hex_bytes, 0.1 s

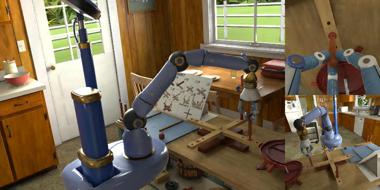R 456 619 1378, 0 100 1, 99 0 -17, 9, tips 0 -13 146, 11 7 146, -10 6 146. Base. Camera 1617, -3 31 95, 99 11 0

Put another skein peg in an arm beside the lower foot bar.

8057FE8187FD80C801EED800800800800800800800800800800800800
